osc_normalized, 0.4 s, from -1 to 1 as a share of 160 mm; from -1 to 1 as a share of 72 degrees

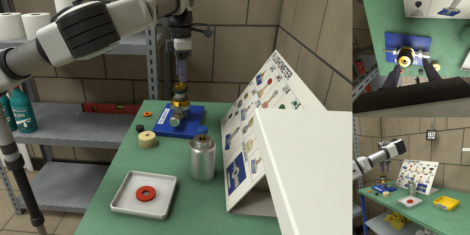R 709 276 185, 1 0 -100, 24 -97 0, 58. Base. Camera 786 -557 477, -10 88 -47, 99 11 -1

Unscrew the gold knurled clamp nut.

[-0.034, 0.109, -0.081, -0.002, 0.000, -0.079, -0.06, 0.000, 0.000, 0.000]
